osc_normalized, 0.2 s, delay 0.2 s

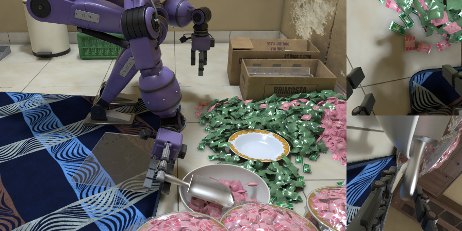R 236 -647 119, -15 -96 -22, 24 -25 94, 39. L 400 100 165, 0 0 -100, 0 -100 0, 128. Camera 276 -1444 745, 0 88 -47, 100 0 0

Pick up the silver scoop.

[0.032, -0.001, -0.011, -0.050, -0.044, -0.015, 0.40, 0.000, 0.000, 0.000, 0.000, 0.000, 0.000, -1.00]
